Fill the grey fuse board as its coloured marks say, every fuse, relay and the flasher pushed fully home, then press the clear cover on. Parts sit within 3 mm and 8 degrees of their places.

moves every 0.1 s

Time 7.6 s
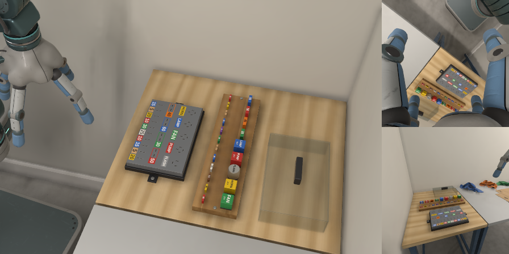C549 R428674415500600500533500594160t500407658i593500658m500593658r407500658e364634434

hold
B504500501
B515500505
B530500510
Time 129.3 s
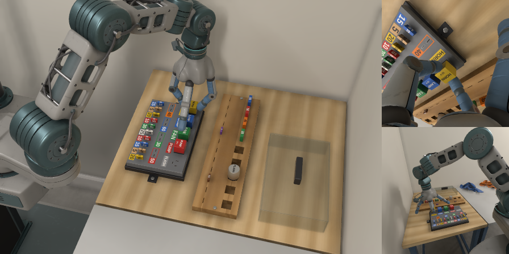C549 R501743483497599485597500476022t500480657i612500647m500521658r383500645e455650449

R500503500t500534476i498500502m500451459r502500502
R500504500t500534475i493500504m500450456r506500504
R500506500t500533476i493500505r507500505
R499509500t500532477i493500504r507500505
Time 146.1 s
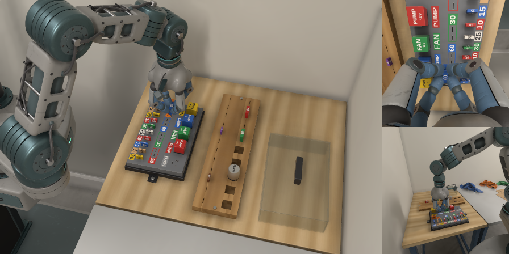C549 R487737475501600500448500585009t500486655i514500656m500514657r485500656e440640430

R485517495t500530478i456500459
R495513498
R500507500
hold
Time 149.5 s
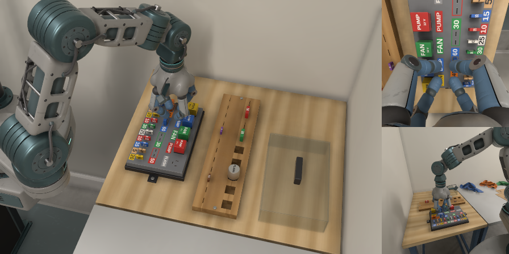C549 R489738472500600500448500586025t500478657i522500657m500522657r478500656e441640430

R564500486t500498501r498500501
R574501484i501500500e544523508
R575501484e546528507
R570502485
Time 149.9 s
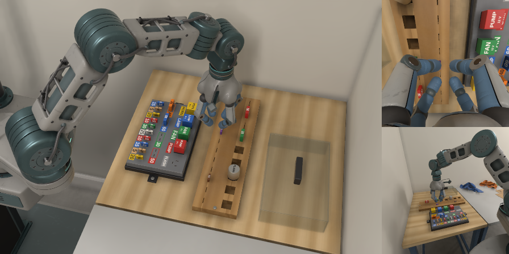C549 R518738466499600500448499586028t500476658i523500657m500523658r477500657e459649433

R555507488
R537513492
R519517496
R506520499
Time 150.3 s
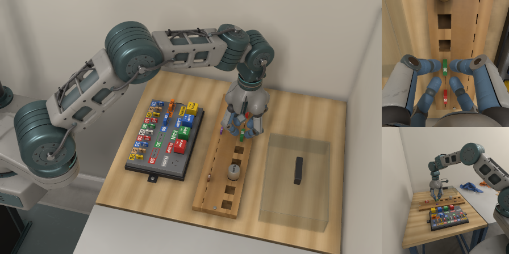C549 R535743462499600500449499586028t500476658i524500657m500523658r477500657e471658436

R500518501
R499514501
hold
R500502500
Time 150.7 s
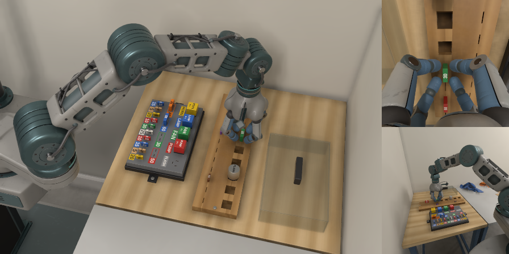C549 R535749462500600500448500586028t500476658i524500657m500523658r477500657e472660436

hold
hold
Rt500506500i495500500m500495500r505500500
hold
Rt500506500i495500500m500494500
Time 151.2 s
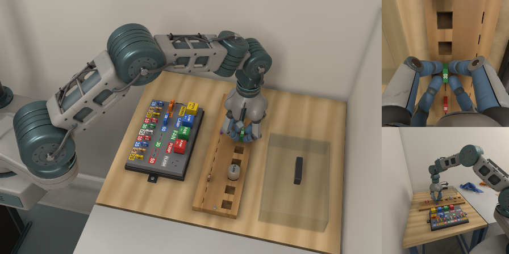C549 R535749462500600500448500586019t500481658i520500657m500520658r480500657e472660436

Rt500506500i495500500m500494500r505500500
Rt500504500i495500500m500494500r505500500
Rt500502499i499500499m500498499r501500499
Rt500515491i479500488m500478487r520500488
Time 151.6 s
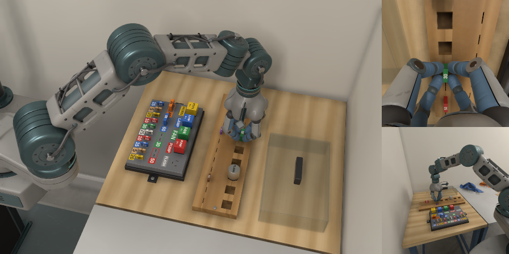C549 R535749462500600500448500586015t500483658i518500658m500517658r482500658e472660436

Rt500527481i461500470m500461469r538500471
R500498500t500534473i452500456m500452455r547500457
R500486500t500533475i454500458r545500460
R499474500t500532476m500454457
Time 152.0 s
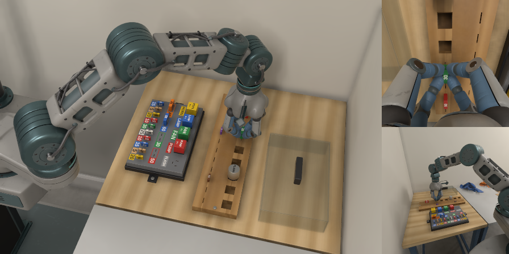C549 R535745462500600500448500586009t500486656i515500656m500514656r486500656e472659436

R496470500
R490472500
R471477499
R450482498
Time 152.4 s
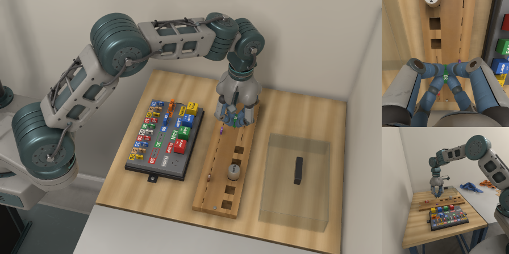C549 R527734462501600500448500586009t500486656i515500656m500514656r486500656e465652434

R432488496
R422495496
R420504497
R424512497
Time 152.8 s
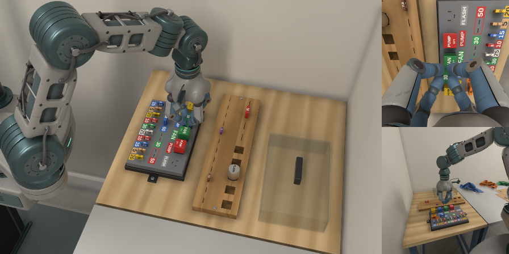C549 R495733461501600500449501586009t500486656i515500656m500514656r486500656e442639425

R441519497
R460521498e483500492
R479519499e494503498
R492514499
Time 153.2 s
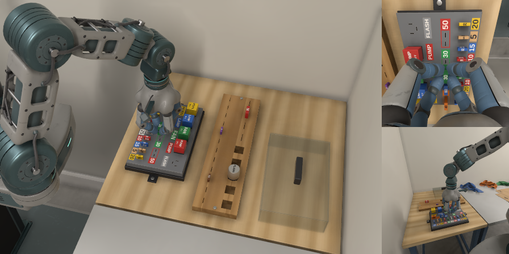C549 R480741460501600500448500586009t500486656i515500656m500514656r486500656e433637421

hold
R501503500
R500500500
hold
hold
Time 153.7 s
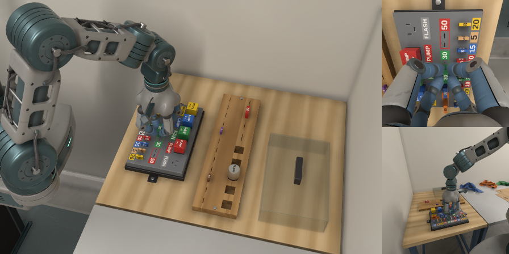C549 R480743460500600500448500586009t500486656i515500656m500514656r486500656e434637422

R501500500500500501500
R502501499501500503500
hold
R500502499
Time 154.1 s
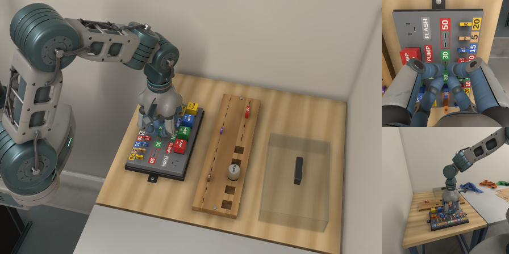C549 R481743460498600501448498586009t500486656i515500656m500514656r486500656e435638422

R499504500
R500506500
R500507500
R500509500
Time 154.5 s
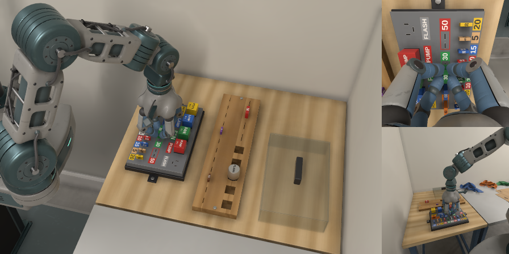C549 R480744460497600501448498586009t500486656i515500656m500514656r486500655e436638422

R500512500
R500513500t500531477m501454456r543500461
R500513500
R500512500t500532476m500454457r544500460
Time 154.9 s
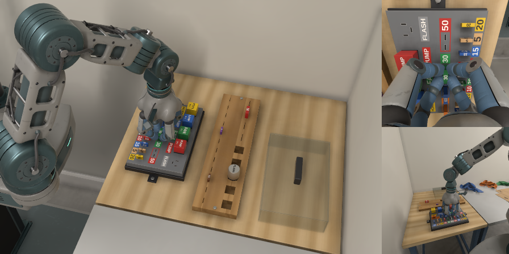C549 R480747460498600501448498585009t500486656i515500656m500514656r486500655e437639423

R501513500
hold
hold
R501506500t500517489i474500483m500473482r525500483
R500500500t500499500i499500500m500499500r499500500
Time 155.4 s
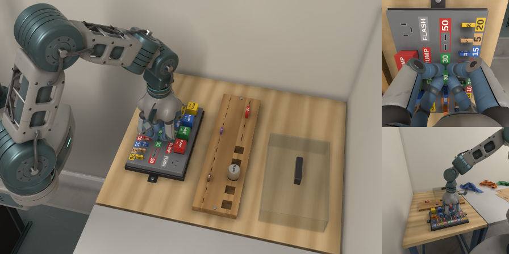C549 R480747460498600501448498585009t500486656i515500656m500515656r486500655e437639423

R500499500t500498500i502500500m500502500r498500500
R501499500t500497500i504500500m500504500r497500500
R501499500t500495500i505500500m500506500r495500500
R500498500t500493501i507500501m500507500r493500501
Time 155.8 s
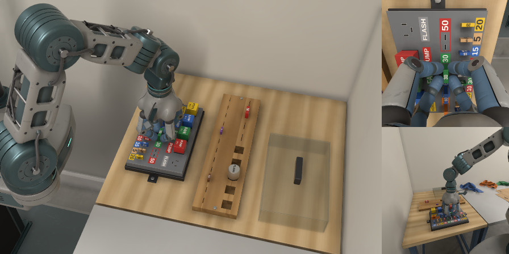C549 R480746460497600501448498586017t500483656i519500656m500519657r482500656e437639423

R500495500t500494501i506500500m500506500r494500501
R500493500t500497501i503500501m500503500r497500501
R500489500
R500486500i499500500m500499500
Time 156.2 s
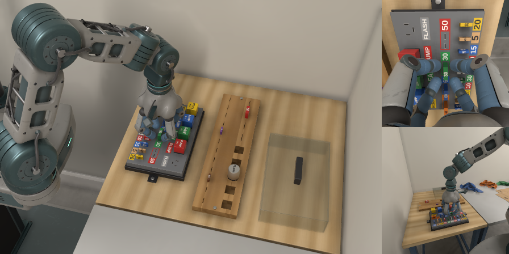C549 R481743460498600501448498586029t500476657i525500657m500525657r476500657e435638422

R503488501i499500500
R508492503
R522496509
R538498516
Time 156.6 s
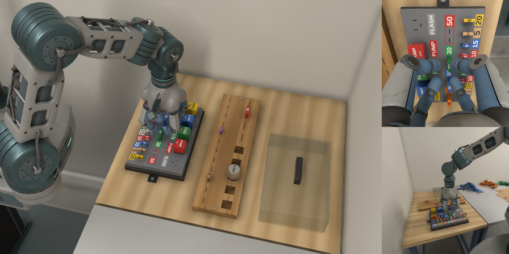C549 R485739461498600501449498586028t500476657i524500657m500524657r476500657e437638423

R555501522499500499500
R566501526
R572501529500500498500
R573501530
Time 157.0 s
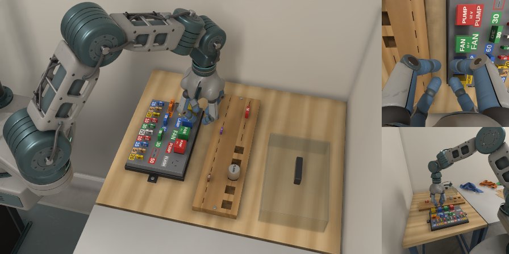C549 R507739470498600500449499586028t500476657i524500657m500524657r476500657e456647435

R569501528500500498500
R561501524
R546504518500500498500
R531509512
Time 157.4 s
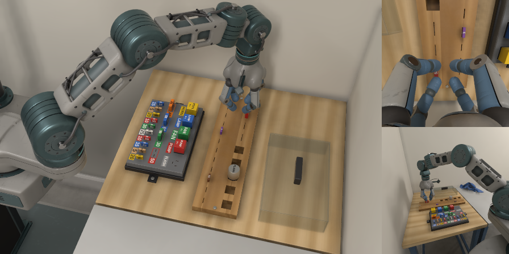C549 R535740481499600500448499586028t500476657i524500657m500524657r476500657e475661449

R515515506
R505519502
R501517500e501508499
R500513500e500507498
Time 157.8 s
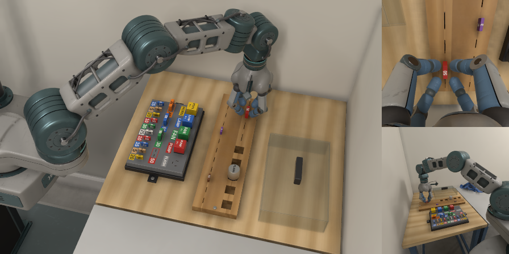C549 R541747484500600500448500586028t500476657i524500657m500524657r476500657e478666451

R500507500
hold
hold
Rt500505500i495500500m500496500r504500500
hold
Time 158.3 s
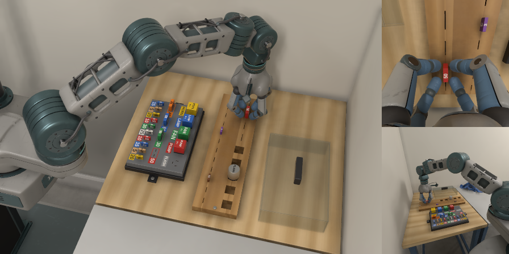C549 R541749484500600500448500586027t500477658i523500657m500523657r477500657e478667451

Rt500505500i495500500m500496500r504500500
Rt500505500i495500500m500496500r504500500
Rt500505500i495500500m500496500r504500500
Rt500500499i500500499m500496500r504500500
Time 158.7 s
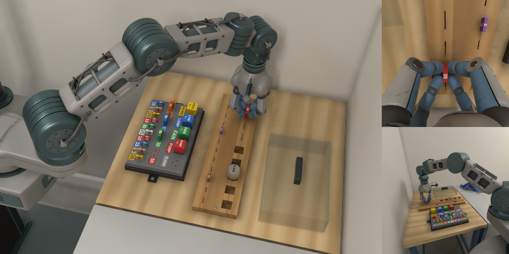C549 R541749483500600500448500586017t500483658i518500658m500519657r481500657e478667451

Rt500502499i498500499m500499500r501500500
Rt500515492i478500488m500480489r519500489
Rt500528483i460500472m500463473r537500473
Rt500535474i452500456m500453457r546500458
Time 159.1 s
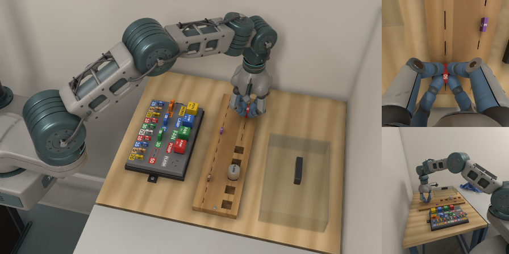C549 R541749483500600500448500586011t500485657i516500657m500515656r485500656e478667451

R500498500
R500487500t500533475m500455459r544500460
R499475500i454500457
R496471498t500532476
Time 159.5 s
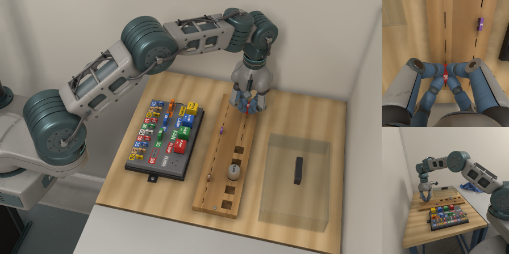C549 R540743484500600500448500586009t500486656i515500656m500515656r486500656e477665451

R490474494
R479480487
R468485481
R456491474
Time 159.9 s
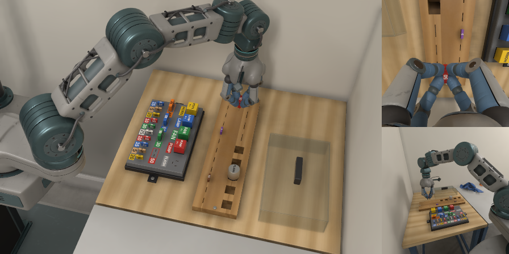C549 R534735480500600500448500586009t500486656i515500656m500515656r486500656e470656445

R448496469
R442498465
R439499464
R438500464
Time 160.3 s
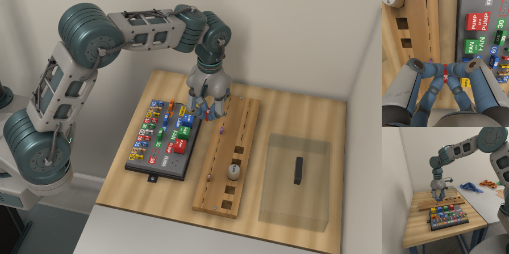C549 R512734467501600500448500586009t500486656i515500656m500515656r486500656e450643429

R439500464
R444503467
R451508471
R462514478
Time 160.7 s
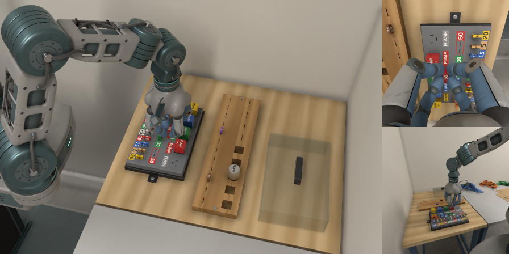C549 R485735451501600500448500586009t500486656i515500656m500515656r486500656e431636416

R473518484
R486517492
R495513497
hold
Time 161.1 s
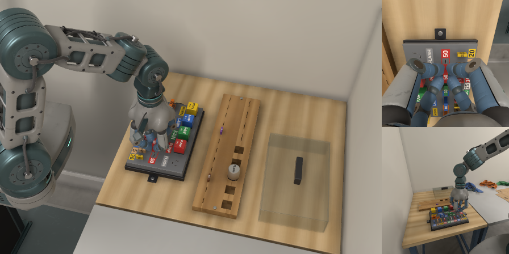C549 R477741447500600500448500586009t500486656i515500656m500515656r486500656e428635414

R500502500
R500500500
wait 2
R500501499
R500502499
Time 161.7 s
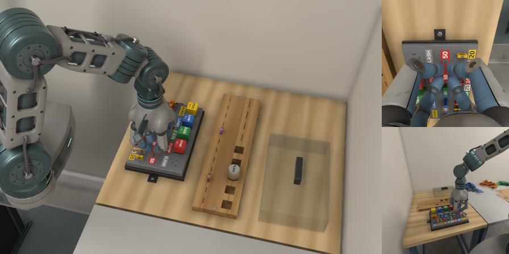C549 R477743446500600500448500586009t500486656i515500656m500515656r486500656e428635414

R500504499
R500506500
R500508500i454499457m501455458r543499460
R500509500
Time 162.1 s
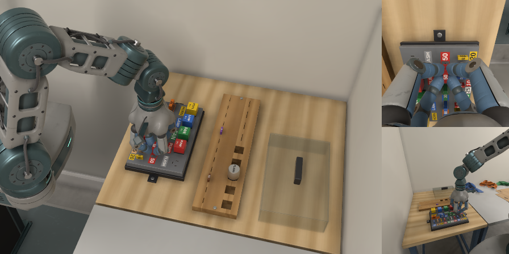C549 R477744446500600500448500586009t500486656i515500656m500515656r486500656e429636415

R500510500
R500512500
R500513500
R500512500
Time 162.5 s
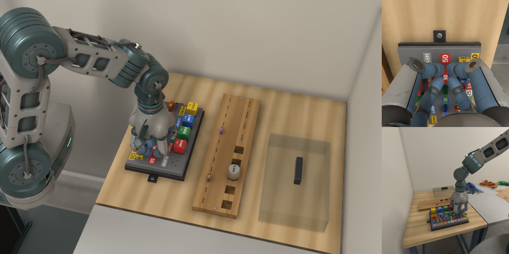C549 R477747446500600500448500586009t500486656i515500656m500514656r486500655e430636415

R500513500
hold
hold
R500506500t500518489i473500482m500474483r525500483
R500500500t500501500i501500500m500501500r501500500
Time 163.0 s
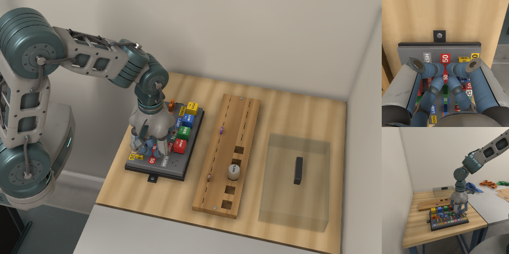C549 R477747446500600501448500585010t500486656i515500656m500515656r486500655e430636415

R500499500t500498500i502500500m500502500r498500500
R500499500t500496500i503500500m500503500r496500500
R500499500t500489500i510500500m500510500r489500500
R500498500t500486500i513500500m500513500r486500500
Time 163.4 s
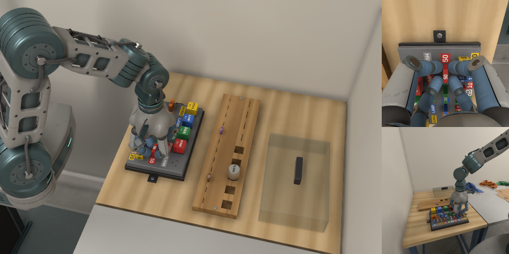C549 R477746446500600500448500586025t500477656i522500657m500522656r478500656e430636415

R500495500t500489501i512500500m500512501r488500501
R500492500t500495501i506500501m500509502r495500502
R500487500t500500501i501500501m500507502r499500501
R504483499m500502501
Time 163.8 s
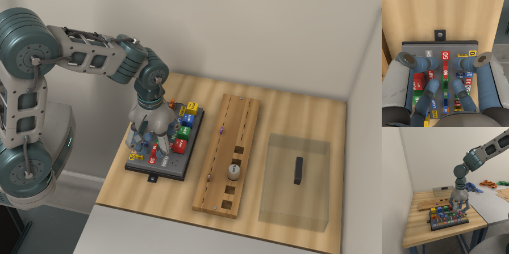C549 R477742446500600500448500586043t500470658i530500658m500532658r470500657e428635414

R517483495m500499500
R533486490m500498500
R551492484m500498500e528511503
R563497480e539517504
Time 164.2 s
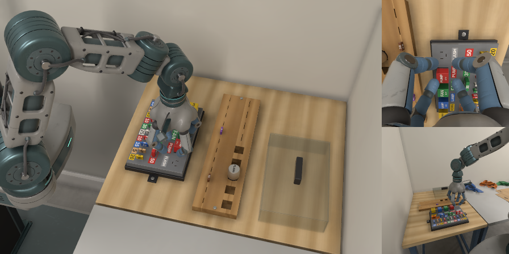C549 R494736441500600500448500586040t500471658i530500658m500530658r470500657e434637414

R569500477
R570500478
R563501481
R551502484
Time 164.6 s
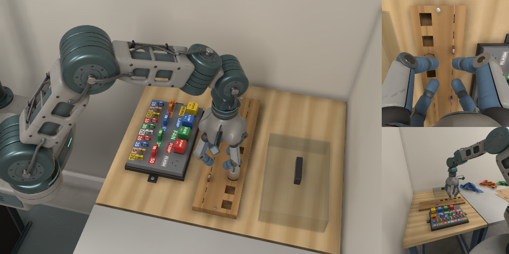C549 R521737432499600500448499586040t500471658i529500658m500530658r470500657e454646416

R532507490
R516512496
R505517499
R501520500
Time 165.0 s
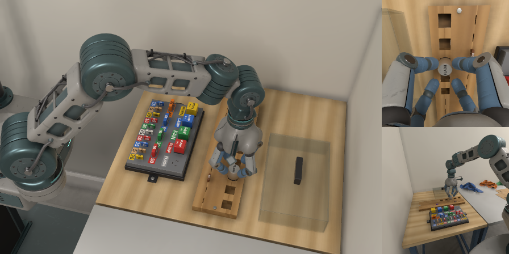C549 R528742430500600500448500586040t500471658i529500658m500530658r470500657e462651416

R500518500
R500514501
R500507501
hold
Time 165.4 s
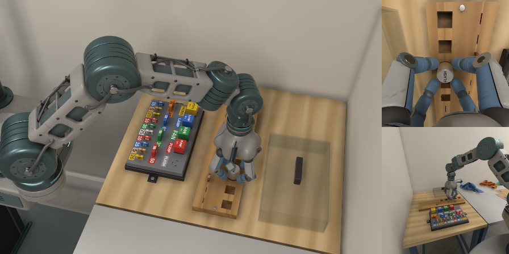C549 R528747430500600500448500586040t500471658i529500658m500530658r470500657e463653417

hold
Rt500505500i495500500m500495500r505500500
hold
Rt500506500i494500500m500495500
Rt500506500i494500500m500495500r505500500
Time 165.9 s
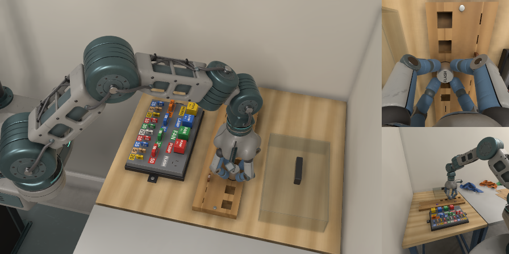C549 R528747430500600500448500586029t500476658i524500658m500525658r475500657e463653417

Rt500506500i494500500m500495500r505500500
Rt500501500i497500500m500499500r505500500
Rt500508496i489500494m500488494r510500495
Rt500521487i468500480m500468480r530500481
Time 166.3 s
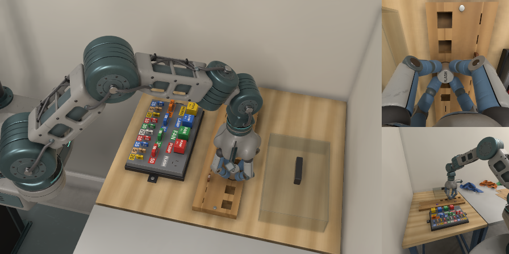C549 R528747430500600500448500586025t500479658i521500658m500523658r477500657e463652417

Rt500533478i454500463m500453464r545500465
Rt500534475i452500458m500451458r548500459
R500499500t500533477m500451458r547500460
R500491500i453500459
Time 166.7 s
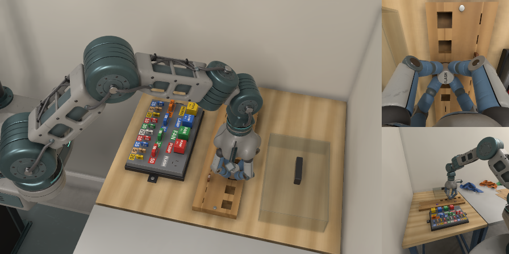C549 R528747430500600500448500586022t500481656i520500657m500522657r479500657e463652417

R500482500
R498480500
R493484501
R473491506
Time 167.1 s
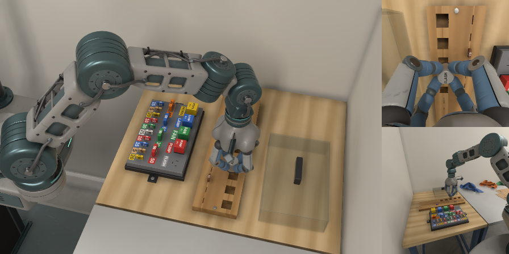C549 R526740430500600500448500586022t500481656i520500657m500522657r479500657e460649416

R450496511
R432498514
R427499515
R441501512
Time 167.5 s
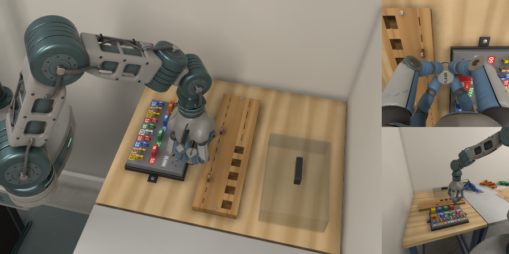C549 R498739437501600500448501586022t500481656i520500657m500522657r479500657e441639414

R462504507
R483506503
R495505501
R500503501
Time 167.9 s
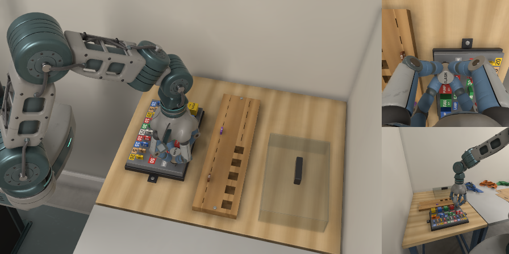C549 R491741438500600500448500586022t500481656i520500657m500522657r479500657e434637413

hold
hold
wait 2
R499500499t500532478i453501459m500450457r547501459
hold
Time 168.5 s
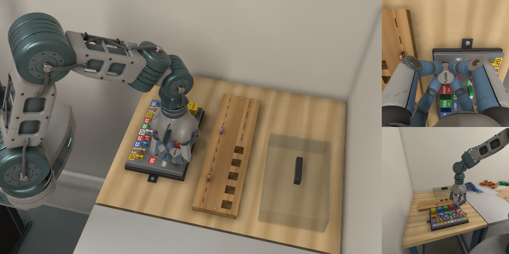C549 R491741438500600500448500586022t500481656i520500657m500522657r479500657e435637413

R499501500
R500504500
R500506500
R500507500
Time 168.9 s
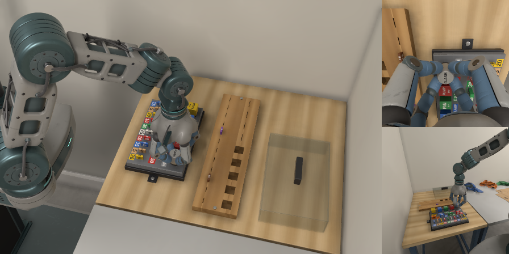C549 R491742438500600500448500586022t500481656i520500657m500522657r479500656e435638414

R500508500e503506500
R500511500t500532479i453501460r547501459
R499512499
R500514500t500533477i453500459m500451459r547500460
